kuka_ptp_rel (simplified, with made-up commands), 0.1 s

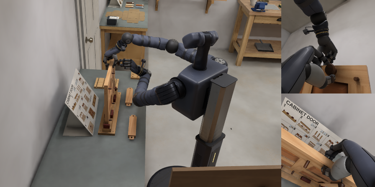R joints 97 -9 -78 53 79 -67 17, 606 193 360, 0 1 -100, 68 73 0, 18, tips 15 29 124, 24 62 125, 6 61 125, -10 43 56, -22 41 51. L joints 50 -5 -60 61 -90 -113 105, 623 103 345, 68 73 4, 39 -32 -87, 16, tips 15 -25 124, 15 -67 125, 7 -45 63, -10 -43 56, -22 -42 51. Torso joints 721. Base. Camera -714 1173 1268, 59 -57 -56, -67 -74 5

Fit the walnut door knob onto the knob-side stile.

R: PTP_REL {A1 -0.05, A2 0.04, A3 -0.03, A4 0.06, A5 -0.03, A6 0.04, A7 0.03}
R: GRIP(3.1)
L: PTP_REL {A1 0.55, A2 0.30, A3 -0.87, A4 -0.38, A5 1.17, A6 -0.47, A7 0.43}
L: GRIP(0.4)
